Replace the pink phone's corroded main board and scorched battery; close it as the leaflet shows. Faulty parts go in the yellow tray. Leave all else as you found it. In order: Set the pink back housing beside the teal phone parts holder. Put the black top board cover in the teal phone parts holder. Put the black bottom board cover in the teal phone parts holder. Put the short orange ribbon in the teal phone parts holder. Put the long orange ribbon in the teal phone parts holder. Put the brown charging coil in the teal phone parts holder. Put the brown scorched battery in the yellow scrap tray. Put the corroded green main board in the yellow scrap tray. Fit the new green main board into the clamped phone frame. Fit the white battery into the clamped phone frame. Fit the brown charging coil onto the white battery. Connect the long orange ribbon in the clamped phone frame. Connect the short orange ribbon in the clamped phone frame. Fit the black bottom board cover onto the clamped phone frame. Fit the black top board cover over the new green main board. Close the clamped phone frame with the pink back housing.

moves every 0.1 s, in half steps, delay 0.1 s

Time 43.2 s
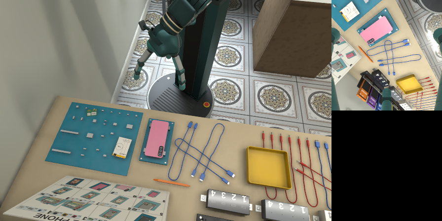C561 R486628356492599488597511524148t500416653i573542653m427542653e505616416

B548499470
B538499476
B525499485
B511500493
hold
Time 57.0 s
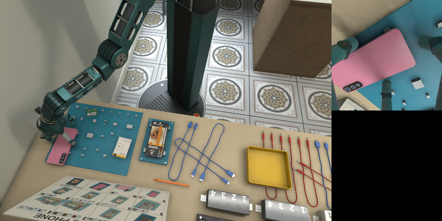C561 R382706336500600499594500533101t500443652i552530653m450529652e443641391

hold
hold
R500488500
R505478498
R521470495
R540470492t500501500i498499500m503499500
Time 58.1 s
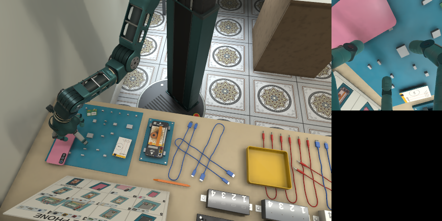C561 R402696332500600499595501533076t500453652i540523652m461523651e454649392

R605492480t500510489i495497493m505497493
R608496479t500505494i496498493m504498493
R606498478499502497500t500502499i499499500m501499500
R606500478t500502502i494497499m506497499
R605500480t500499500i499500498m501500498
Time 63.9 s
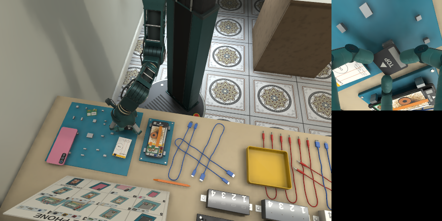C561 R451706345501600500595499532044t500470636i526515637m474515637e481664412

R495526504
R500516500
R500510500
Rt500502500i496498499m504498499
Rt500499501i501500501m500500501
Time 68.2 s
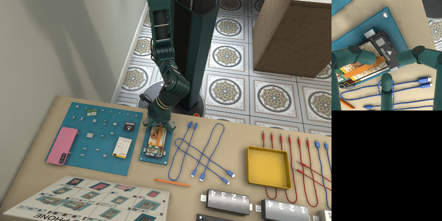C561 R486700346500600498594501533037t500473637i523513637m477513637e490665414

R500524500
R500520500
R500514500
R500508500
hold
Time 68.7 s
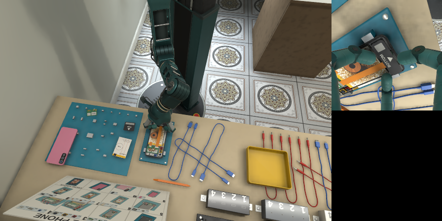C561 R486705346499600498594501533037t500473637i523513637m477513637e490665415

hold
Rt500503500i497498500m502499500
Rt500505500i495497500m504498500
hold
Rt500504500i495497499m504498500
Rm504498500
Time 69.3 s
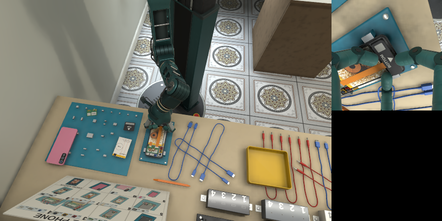C561 R486705345499600497594502533028t500478636i519511637m480512636e490665415

Rt500503501i500500499m504498501
Rt500503501
Rt500499499i498499499m501500499
Rt500501498i494497498m504498497
Rt500502498i494496498m504498497
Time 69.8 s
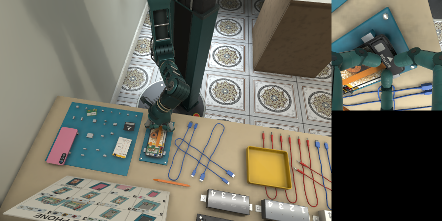C561 R486705345499600497594502533022t500481636i518510636m484509636e490665415

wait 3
R500498500
R500494500
R500490500
R500486500
R499484502
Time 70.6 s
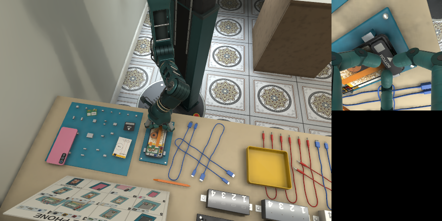C561 R486704346499600498594501533021t500481636i517510636m484509636e490665415

R500486500t500501499m503498498
Ri496498498m502499499
R500498500
hold
hold
R493492501
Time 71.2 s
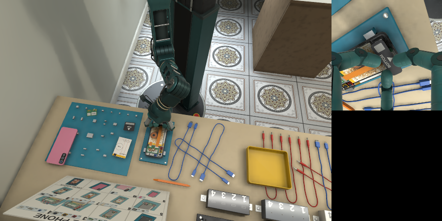C561 R486702346499600498594501533021t500481636i517510637m484509636e490665414

R481486502
R463484501
R447486502
R428490504
R412494504
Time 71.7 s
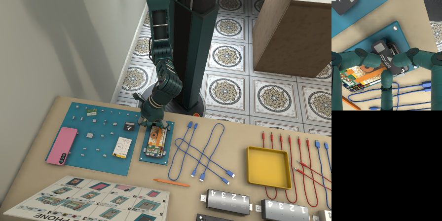C561 R478699346500600498594501533021t500481636i517510637m484509636e488665414

R399498504502502501500
R393504503
R390512504502500501500m503498499
R393518506i495497497m503498498
R405524505500500500500t500502499m504498498
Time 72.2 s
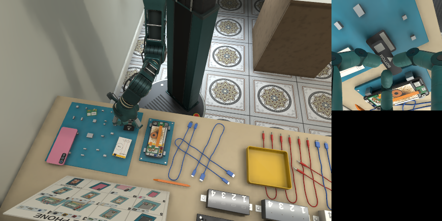C561 R451700348500600499595500533021t500481636i517510637m484509636e482665415

R419528503500500500500
R443534502
R463536501
R481532502
R493524501
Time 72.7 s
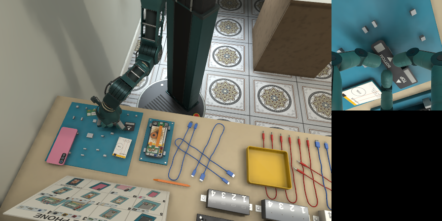C561 R435708349501600500594499533021t500481636i517510637m484509636e476664414

R500516500
hold
R501504498t500499500i498499498m501499499
R500504496t500495500i503502499m496502500
Rt500492501i506503500m493504500
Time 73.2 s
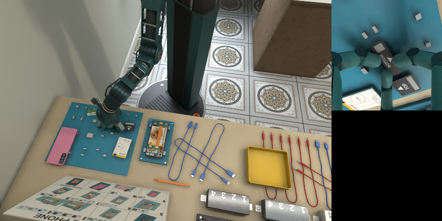C561 R434711349500600500595500533021t500481635i517510636m484509636e476664415

R500502496t500492501i507504501m492505501
Rt500496501i506504502m495503501
Rt500499500i503502501
R500496500i501500500
R500492500
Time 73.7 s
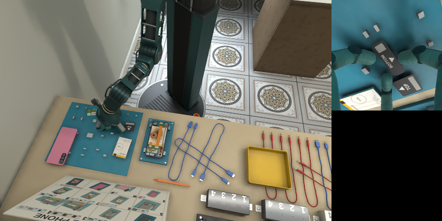C561 R434711348500600500595500533038t500473636i524514637m477513636e476664414

R500488500
R500486500
R500490500
hold
hold
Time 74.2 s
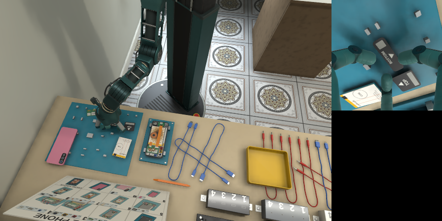C561 R434709348500600499595500533037t500473636i524514636m477513636e476664414

hold
R500490500
R503478499
R513466493
R525462486503500499500t500503500i498499500m502499500
R545460474505500498500t500505500i493496500m504497500
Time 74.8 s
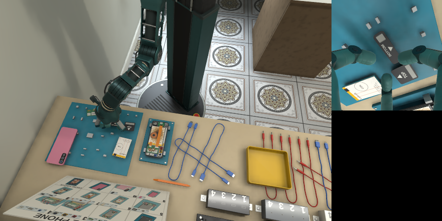C561 R436704347500600499595500533037t500473636i524514636m477513636e476664413

R563466465510500498500i492495500
R577474456514500498500t500504500i496498500m504497500
R585482454517500498500t500503500i496498500m504497500
R588490451515500497500t500503500m504498500
R588496451516500495500t500503500
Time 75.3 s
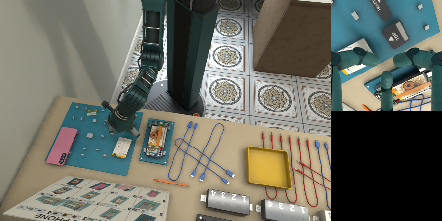C561 R454697337502599510594495532023t500480636i516509636m483510637e479660401

R579502455515500497500t500500499i498499499m502499499
R569506462513500497500t500503498i494497497m506497497
R556510470508500497500t500500499i499499499m501499499
R543512477504500497500t500503499i497498498m504498498
R528514485t500500502i503502502m498501502
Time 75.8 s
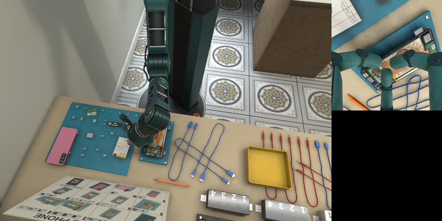C561 R472698327504598521594490532015t500482635i512507635m487507635e485652386

R516512490
R509510496
R504506497500500500500
hold
hold
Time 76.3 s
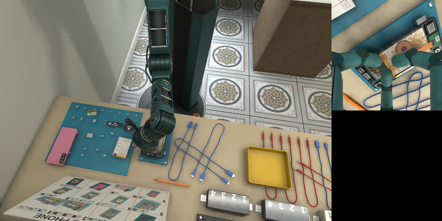C561 R475700325504598521594489532018t500482637i515509636m486508637e487650384

hold
R499510502
R499520502
R502524501
R500520500
R500514500
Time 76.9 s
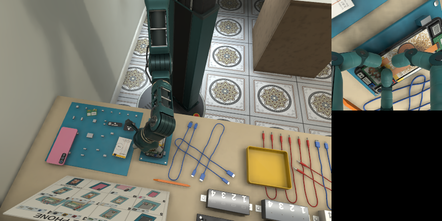C561 R475704325504598521594489532018t500482637i515509637m486508637e487651385

R500508500
Rm499501500
R499506502
Rt500503501i498499500m502499501
Rt500504501i496497500m503498501
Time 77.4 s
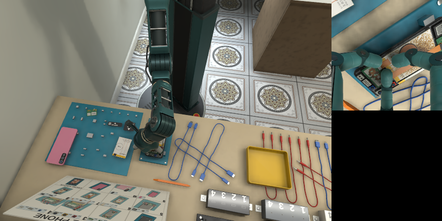C561 R475705325504598521594489532017t500483636i515509637m486508635e487651385

Rt500504501
Rt500504501i495497500m504498501
Rt500504500i495497500m504498500
Rt500504500m504497500
Rt500502500i495497500m502499500
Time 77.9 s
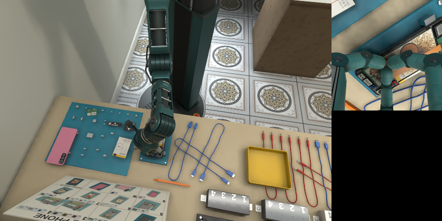C561 R475705325504598520594489532006t500489637i508505637m489506637e487651385

Rt500501499i499499499m502499499
Rt500503498i497498497m504497497
Rt500503497m505497496
hold
Rt500503498i497498498m505497497
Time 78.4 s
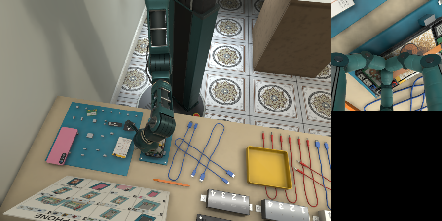C561 R475705325504598521594489532002t500490635i505503635m490506636e487651385

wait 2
R501504503
R501500503
R501496503
R501494503
R501490503
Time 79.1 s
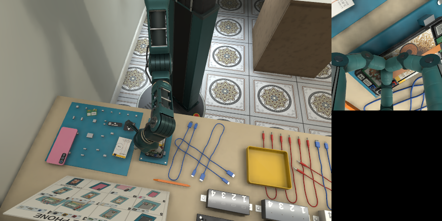C561 R475705325504598521594489532001t500490635i505503635m491505636e487651385

R499486502
R499484502
hold
hold
hold
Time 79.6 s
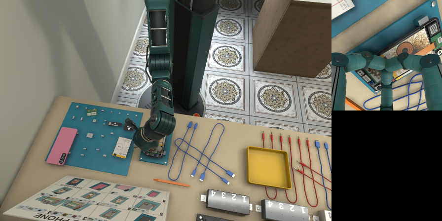C561 R475702326504598521594489532001t500490636i505503635m491505636e487651385

R492492503
R483486507
R466486514
R450488519
R430492527
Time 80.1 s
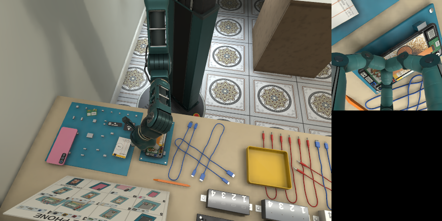C561 R472700327504598521594489532001t500490636i505503635m491505636e486651386

R416494531500498500500
R405500536500496500500
R397502539
R396508541502496501500
R396510541
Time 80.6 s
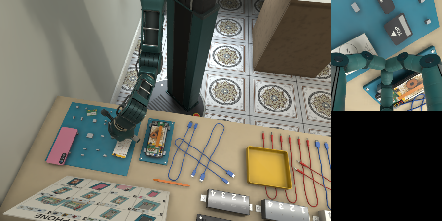C561 R450699336504598521594489533001t500490636i505503635m491505636e477655392

R396516541500496500500
R398520540
R409526536499498502500
R424530530
R444534521
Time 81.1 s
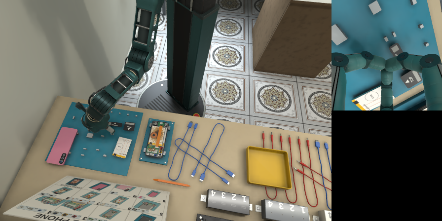C561 R424703346504598522593488535001t500490636i505503635m491505636e467657398

R463534515
R481530506
R494524503
R500516500
R500510500i498499498
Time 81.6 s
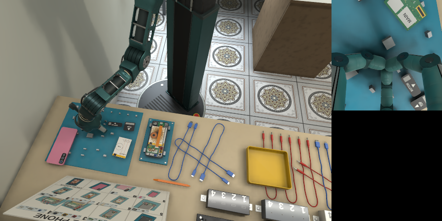C561 R415711350503598522593489536001t500490636i505503635m491505636e464657400

Rt500501499i501501499m502499498
Rt500496501i506504501m498501500
Rt500493501i510506502m495503501
Rt500493502m494503502
Rt500494501i508505502m493504502
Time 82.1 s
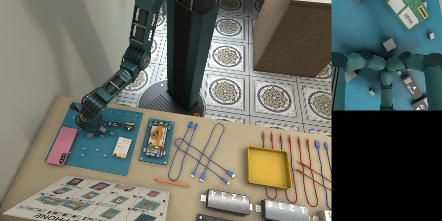C561 R415712350503598521593489536007t500487635i509505635m490506635e464657400

Rt500495502i503502501
Rm495503502
Rt500496503i499500500m495503503
R501500498
R503496499
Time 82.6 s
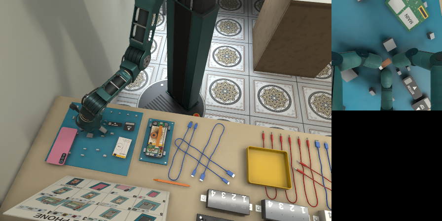C561 R415712350503598521593490536018t500483635i515509637m485509635e464657400

R503490499m497502503
R500486500
Rt500502500m502499500
Rt500503499m503498498
hold
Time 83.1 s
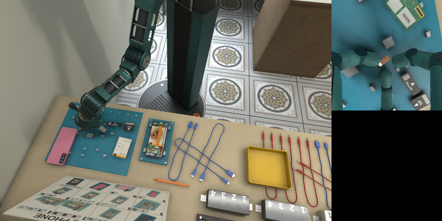C561 R415710350503598521593489536021t500481638i515509636m483510638e464657400

hold
R502488501
R504478500
R518468500
R536464500
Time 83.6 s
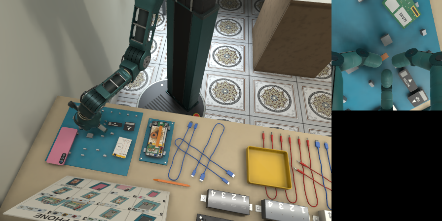C561 R416707350503598521593489536019t500483637i515509636m485509636e464657400

R559466499
R575470498
R590476499498502499500
R599480499
R604486500498502499500
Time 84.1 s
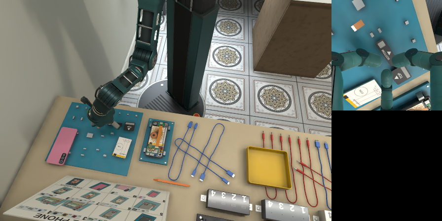C561 R434699349503598520593490535019t500483637i515509636m485509636e471659402

R604488500498502499500
R604492500496504500500
R606496500
R606500500498504499500
R604502500498502499500
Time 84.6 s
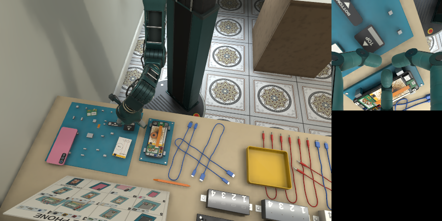C561 R461697349502599517594492534019t500483637i515509636m485509636e482662406

R593506498496502498500
R581508499
R565510500
R550510499
R534510500500502500500
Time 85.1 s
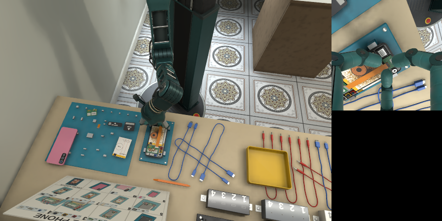C561 R482699348503599515594493533019t500483637i515509636m485509636e489662407

R522510500
R511508501
R504506500
hold
hold
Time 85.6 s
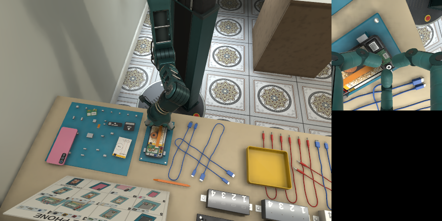C561 R487701348503599515595493532019t500483637i515509636m485509636e491662407

R500500500
hold
R500502500
R500510500
R500518500
R500522500501498498500
R500520500
R500514500
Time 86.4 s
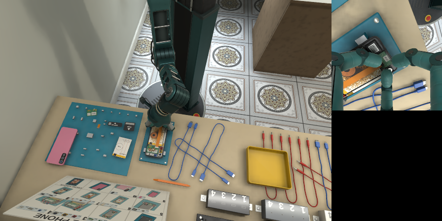C561 R487704348503599515594492532019t500483637i515509636m485509636e490663408

R500508500
Rt500498501
R499506502500500500500
Rt500501501i498499500m502499501
Rt500503501i496497500m503498501
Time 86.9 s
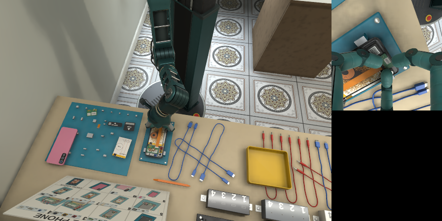C561 R487705348503599514594492532017t500484635i515509636m485508636e490663408

Rm503498501
Rt500498501i496497500m499500501
Ri496497500
Ri496497500
Ri495497500
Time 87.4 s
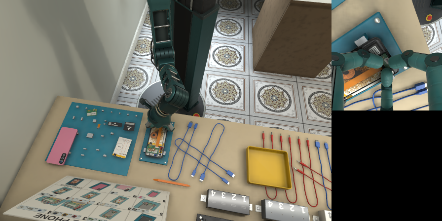C561 R487705348503599514594492532012t500485636i510506637m487508636e490663408

Ri495497500
Rt500501500i498499498m502499499
Rt500504499i496498495m506497497
Rt500506497i494496492m509495494
hold
